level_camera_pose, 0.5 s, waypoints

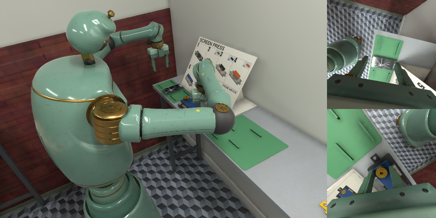R 114 595 800, 0 100 1, -100 0 -2, 41. L -84 509 1171, 0 100 0, 90 0 43, 71. Base. Camera 646, -7 57 82, 99 13 0
R528649450500600501400500498041 L479627543500600500590500543071 B500500500

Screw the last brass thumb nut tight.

R528646450500600501400500499043 L479627543500600499590500544071
